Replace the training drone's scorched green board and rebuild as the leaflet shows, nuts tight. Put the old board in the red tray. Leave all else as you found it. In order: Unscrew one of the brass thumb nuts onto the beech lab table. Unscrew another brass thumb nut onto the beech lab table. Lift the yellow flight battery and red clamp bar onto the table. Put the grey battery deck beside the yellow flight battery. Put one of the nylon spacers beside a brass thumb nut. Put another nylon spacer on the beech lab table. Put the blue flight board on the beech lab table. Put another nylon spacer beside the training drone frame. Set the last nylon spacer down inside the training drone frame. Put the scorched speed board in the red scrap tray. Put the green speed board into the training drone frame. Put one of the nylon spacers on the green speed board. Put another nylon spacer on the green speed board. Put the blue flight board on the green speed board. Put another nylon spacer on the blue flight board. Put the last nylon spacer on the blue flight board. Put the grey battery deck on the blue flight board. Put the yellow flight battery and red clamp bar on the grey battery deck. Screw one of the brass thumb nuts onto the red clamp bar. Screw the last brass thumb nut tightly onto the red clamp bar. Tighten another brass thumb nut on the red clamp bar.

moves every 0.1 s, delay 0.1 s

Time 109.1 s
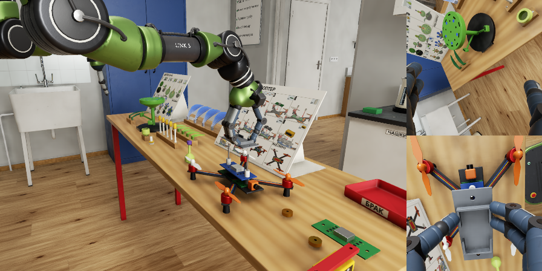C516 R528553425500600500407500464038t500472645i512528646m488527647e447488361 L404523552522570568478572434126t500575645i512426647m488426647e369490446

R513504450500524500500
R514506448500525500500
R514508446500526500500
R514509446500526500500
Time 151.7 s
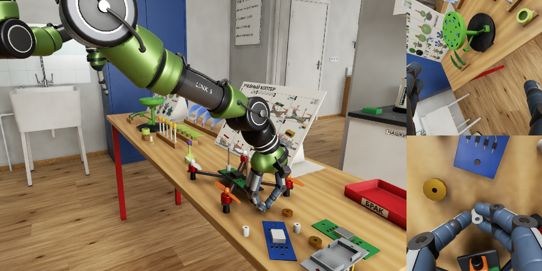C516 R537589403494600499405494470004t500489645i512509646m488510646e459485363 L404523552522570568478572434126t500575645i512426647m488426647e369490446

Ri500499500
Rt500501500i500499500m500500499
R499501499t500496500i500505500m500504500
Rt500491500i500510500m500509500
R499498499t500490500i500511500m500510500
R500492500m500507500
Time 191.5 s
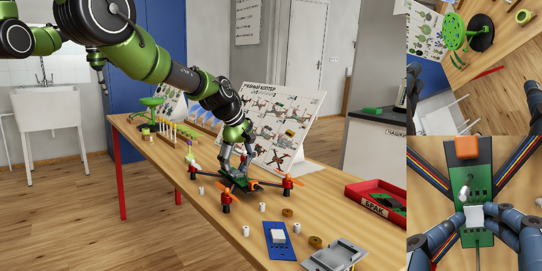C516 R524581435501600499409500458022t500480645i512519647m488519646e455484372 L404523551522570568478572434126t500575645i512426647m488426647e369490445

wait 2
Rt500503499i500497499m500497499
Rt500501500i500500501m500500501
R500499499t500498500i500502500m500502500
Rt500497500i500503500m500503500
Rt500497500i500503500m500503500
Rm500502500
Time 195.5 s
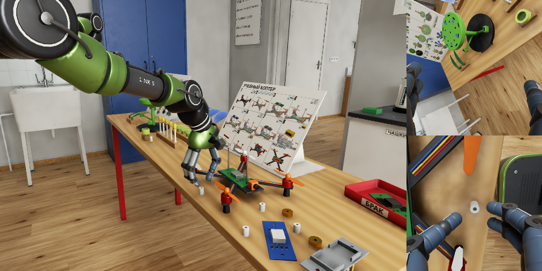C516 R499582425495600496422494438031t500476646i512524647m488524646e438490355 L404523551522570568478572434126t500575645i512426647m488426647e369490445

R500519499501500500500t500504499i500496499m500497499
R499514499t500500501i500500501m500500501
Rt500504499i500497499m500497499
Rt500498501i500501501m500500501
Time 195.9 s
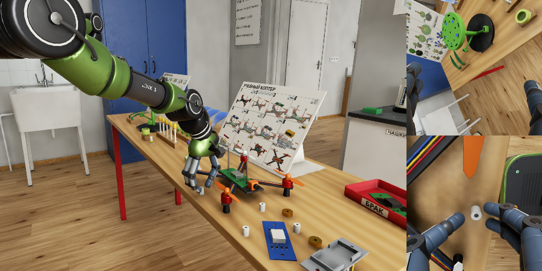C516 R499588425495600496422494438024t500479645i512520646m488521646e440489357 L404523551522570568478572434126t500575645i512426647m488426647e369490445

Ri500501500
hold
Rt500499500
Rt500505500i500496500m500495500
Rt500511500i500490500m500489500
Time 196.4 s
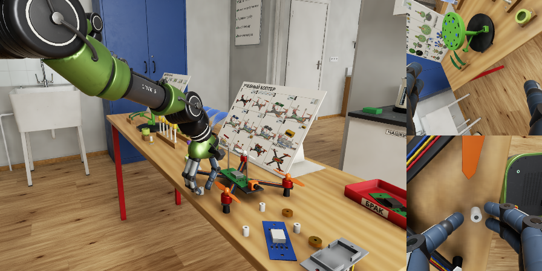C516 R499588425495600497422494438026t500478646i512521646m488521647e440489357 L404523551522570568478572434126t500575645i512426647m488426647e369490445

Rt500503499i500498500m500497499
Rt500503500i500498500m500497500
Rt500501500i500499500m500498500
Rt500506499i500496499m500495499
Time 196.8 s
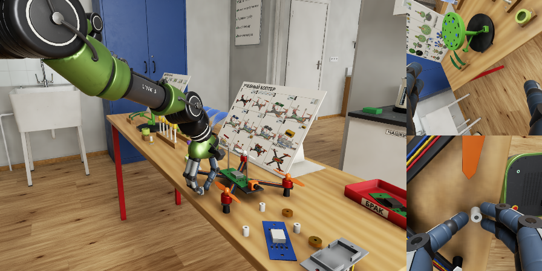C516 R499588425495600497422494438014t500484645i512516647m488515647e440489357 L404523551522570568478572434126t500575645i512426647m488426647e369490445

Rt500503500i500497500m500496500
Rt500502499m500498499
Rt500504499i500496499m500496499
Rt500501500i500499500m500499500
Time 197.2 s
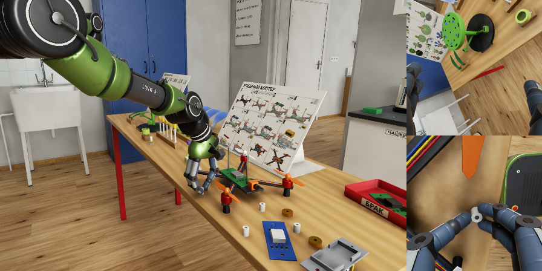C516 R499588425495600497422494438007t500488645i512513647m488511646e440489357 L404523551522570568478572434126t500575645i512426647m488426647e369490445

Rt500503499i500498499m500497499
Rt500505498i500496499m500496499
hold
hold
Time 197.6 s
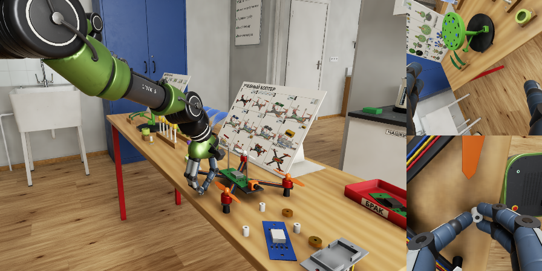C516 R499588425495600497422494438003t500490644i512512646m488509646e440489357 L404523551522570568478572434126t500575645i512426647m488426647e369490445

Ri500495498
hold
hold
hold
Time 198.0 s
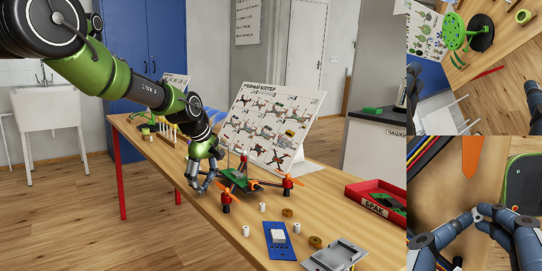C516 R499588425495600497422494438002t500491644i512512646m488508646e440489357 L404523551522570568478572434126t500575645i512426647m488426647e369490445

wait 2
R500499499
R500493499
R501484500
R504471503500501500500
R509459508
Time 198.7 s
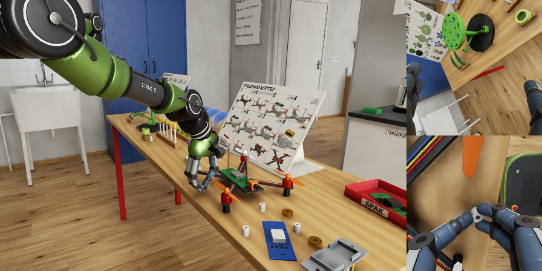C516 R499585426495600497422494438002t500491644i512512646m488508646e439490356 L404523551522570568478572434126t500575645i512426647m488426647e369490445

R516450516500502500500
R522446523500502500500
R529445530500503500500
R533446534
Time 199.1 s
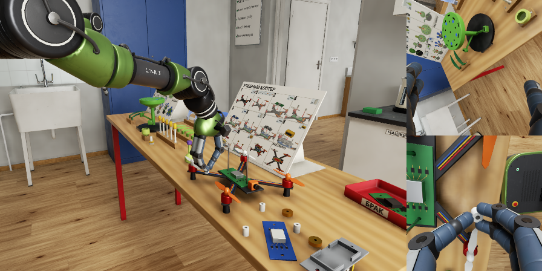C516 R504572430495600497421494439002t500491644i512512646m488508646e440490357 L404523551522570568478572434126t500575645i512426647m488426647e369490445

R534451536500503501500
R534458535500503501500
R530470531
R525483525500502500500
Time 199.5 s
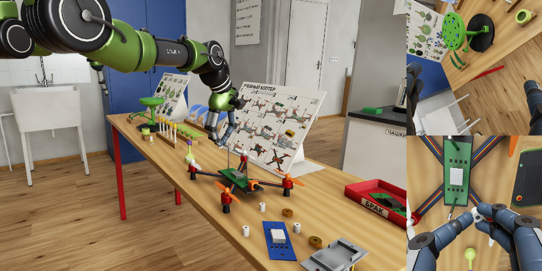C516 R514558441495600497419494442002t500491644i512512646m488508646e447488365 L404523551522570568478572434126t500575645i512426647m488426647e369490445

R517497517
R509506509
R504508504
hold
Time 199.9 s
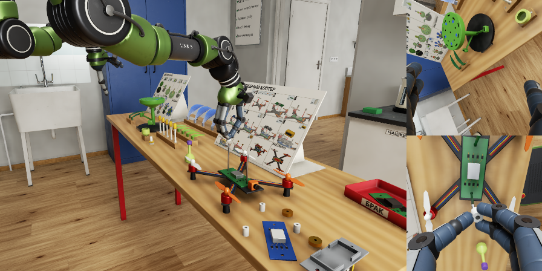C516 R519557446494600497418494443002t500491644i512512646m488508646e453485372 L404523551522570568478572434126t500575645i512426647m488426647e369490445

hold
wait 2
R500500499
R500501499500500501500
R500503499
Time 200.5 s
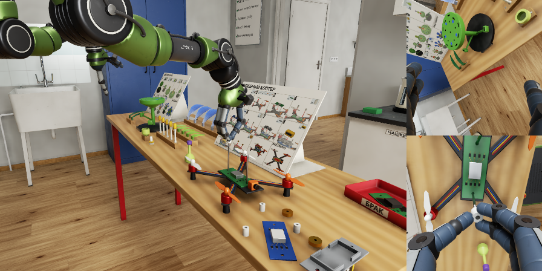C516 R520558447495600497418494443002t500491644i512512646m488508646e454484373 L404523551522570568478572434126t500575645i512426647m488426647e369490445

R500504499
R500505499
R500505499
R499505499
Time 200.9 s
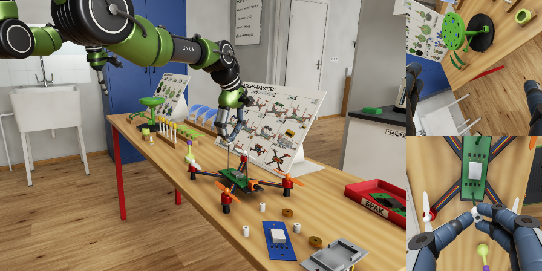C516 R520559447494600497418493443002t500491644i512512646m488508646e454484374 L404523551522570568478572434126t500575645i512426647m488426647e369490445

R499505499
hold
R500501500500500500500
hold
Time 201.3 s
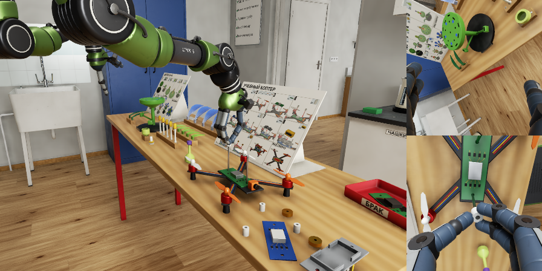C516 R520561447494600497418493443002t500491644i512512646m488508646e454484374 L404523551522570568478572434126t500575645i512426647m488426647e369490445

hold
hold
R499501498
R499503498
R499504498
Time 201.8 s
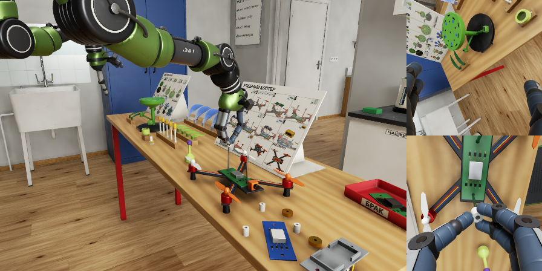C516 R520561447493600497418493443002t500491644i512512646m488508646e455484374 L404523551522570568478572434126t500575645i512426647m488426647e369490445

R500505499
R500505499
R500505499
hold
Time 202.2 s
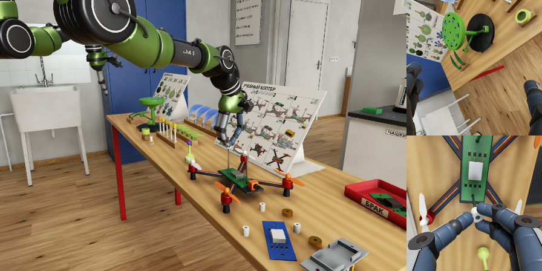C516 R520562447493600497418493443002t500491644i512512646m488508646e455484374 L404523551522570568478572434126t500575645i512426647m488426647e369490445

hold
hold
hold
R499505499
R499512499
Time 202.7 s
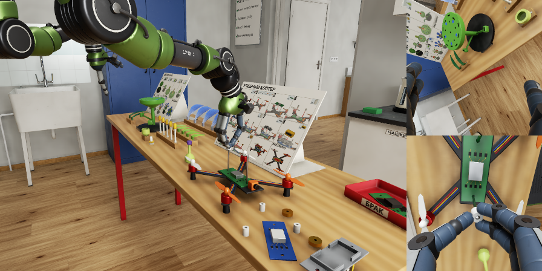C516 R520563447493600497418493443002t500491644i512512646m488508646e455484375 L404523551522570568478572434126t500575645i512426647m488426647e369490445

R499520499
R500526499
R500529499
R500530499
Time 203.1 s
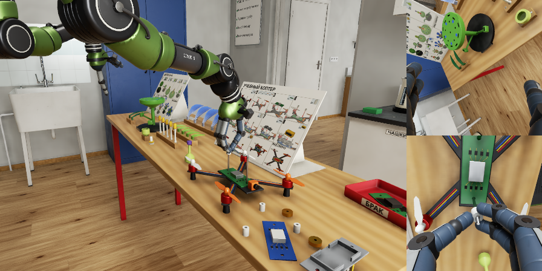C516 R520568447493600497418493443002t500491644i512511646m488508646e456483376 L404523551522570568478572434126t500575645i512426647m488426647e369490445

R500528499
R499524499
R499518499
R499513498
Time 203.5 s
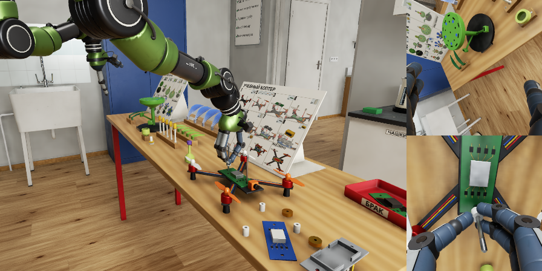C516 R520577447493600496418493443002t500491644i512512646m488508646e459481380 L404523551522570568478572434126t500575645i512426647m488426647e369490445

hold
hold
R499501499
hold
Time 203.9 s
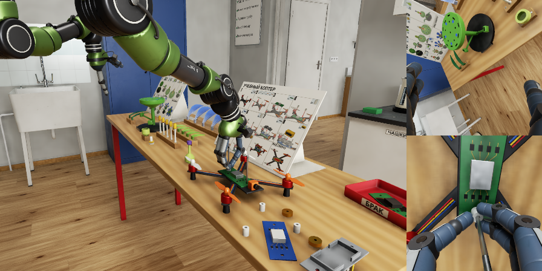C516 R520580447493600497418493443002t500491644i512512646m488508646e461480381 L404523551522570568478572434126t500575645i512426647m488426647e369490445

R499500499
hold
Rt500502499
Rt500501500i500499500m500499500
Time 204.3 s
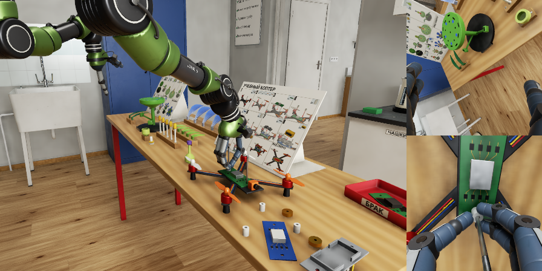C516 R520580447494600497418493443002t500491644i512511646m488508646e461480382 L404523551522570568478572434126t500575645i512426647m488426647e369490445

Rt500499500i500501500m500501500
Rt500498500i500502500m500503500
Rt500497500i500504500m500504500
Rt500496500i500505500m500505500
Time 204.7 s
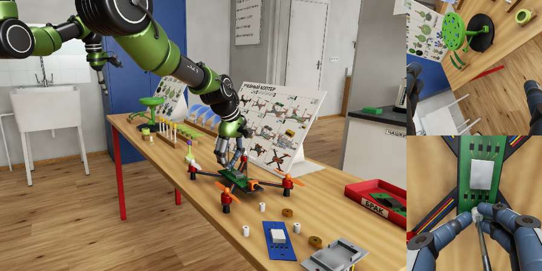C516 R520580447494600497418493443004t500489644i512513646m488509646e461480382 L404523551522570568478572434126t500575645i512426647m488426647e369490445

Rt500491500i500510500m500512500
Rt500492501i500507500m500510501
Rt500494501i500503500
Rt500497501
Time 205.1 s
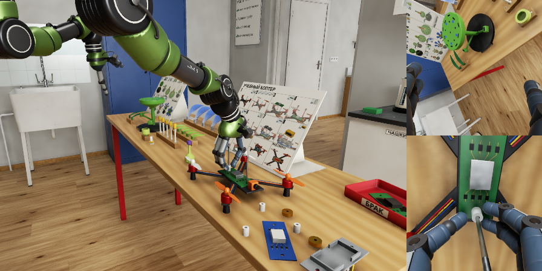C516 R520581447493600497418493443021t500481645i512521646m488518646e461480382 L404523551522570568478572434126t500575645i512426647m488426647e369490445

hold
R500498499t500499500
R500495499
R500488499
R499480499
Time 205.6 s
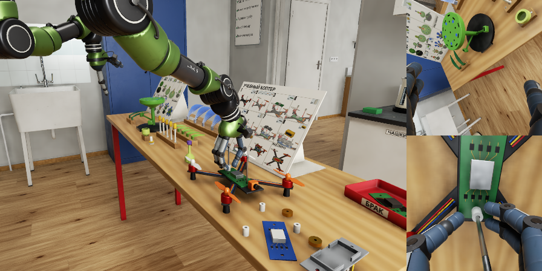C516 R520580447493600497418493443025t500478645i512521646m488521646e461480381 L404523551522570568478572434126t500575645i512426647m488426647e369490445

R500468499500500500500
R499457499
R499449499
R499447499
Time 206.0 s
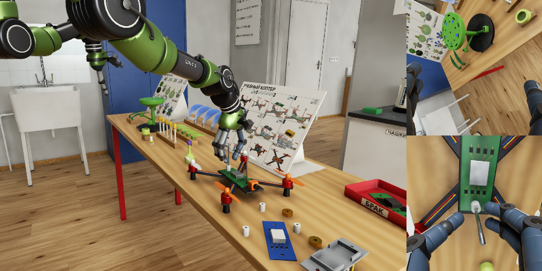C516 R520571447494600497418493443025t500478645i512521646m488521646e456483376 L404523551522570568478572434126t500575645i512426647m488426647e369490445

R499458499
R500471497
R502478493500501500500
R505479486500503500500
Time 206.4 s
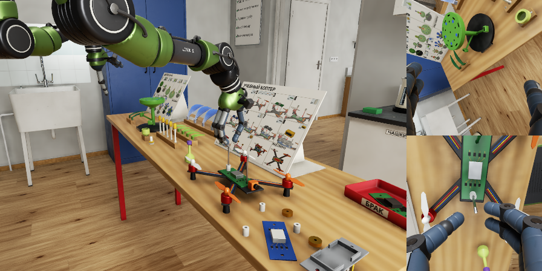C516 R520559447494600497418493443026t500478645i512521646m488521646e454484374 L404523551522570568478572434126t500575645i512426647m488426647e369490445

R510483472500506500500
R516490456500509500500
R521501443500512500500
R524512435500513499500
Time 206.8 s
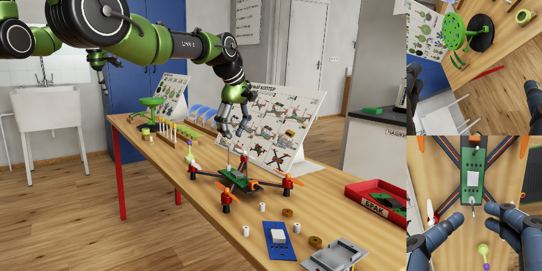C516 R522554441494600497416493447026t500478645i512521646m488521646e453486370 L404523551522570568478572434126t500575645i512426647m488426647e369490445

R525522433499514499500
R525531434499513499500
R523539437499513499500
R521544442499512499500
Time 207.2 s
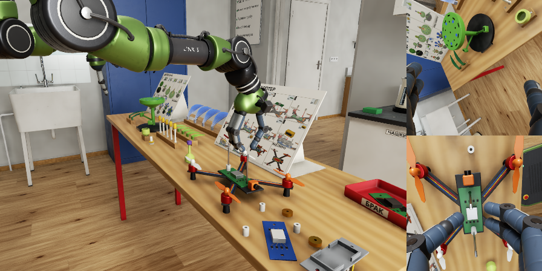C516 R529559422494600498409493459026t500478645i512521646m488521646e450487362 L404523551522570568478572434126t500575645i512426647m488426647e369490445

R517548451500510499500
R513548461500508499500
R508541474
R504532485
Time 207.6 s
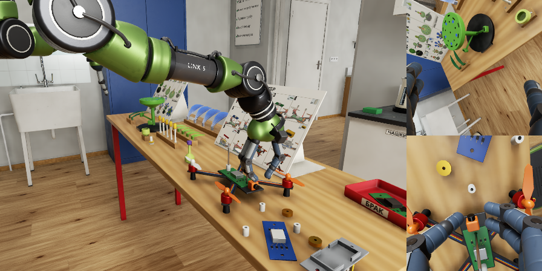C516 R536575405494600498405493470026t500478645i512521646m488521646e453487360 L404523551522570568478572434126t500575645i512426647m488426647e369490445

R502520493
hold
hold
hold
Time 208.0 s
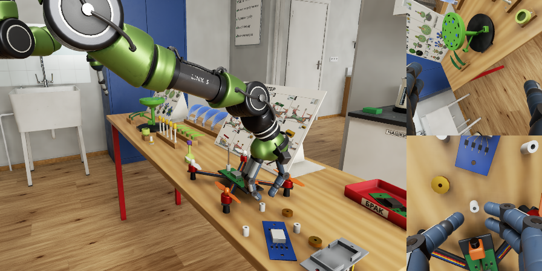C516 R537581402494600498404494472026t500478645i512521646m488521646e455487360 L404523551522570568478572434126t500575645i512426647m488426647e369490445

hold
hold
R499507500
R499515500
R500520500
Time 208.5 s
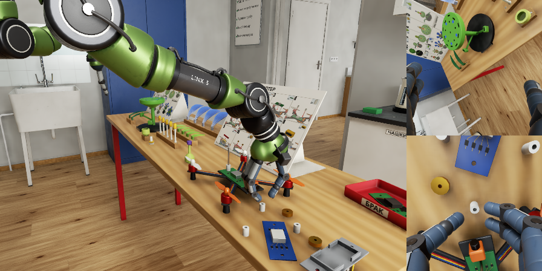C516 R537582402494600498404494472026t500478645i512521646m488521646e455487361 L404523551522570568478572434126t500575645i512426647m488426647e369490445

R500519500
R500514499
hold
R499503499
